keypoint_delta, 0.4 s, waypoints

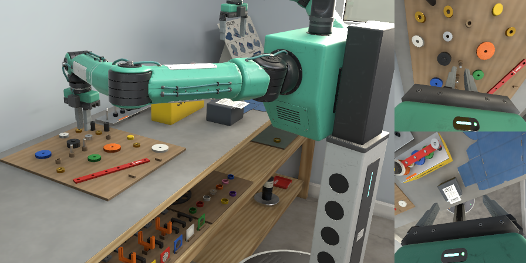R 149 310 1776, 0 100 0, 69 0 72, 110. L -353 542 1352, 0 100 1, 87 1 -49, 20. Base. Camera 1496, 1 38 93, 100 -3 0

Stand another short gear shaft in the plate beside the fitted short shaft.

R500500501500501500500501500 L499513496499500498499500498 B500500500
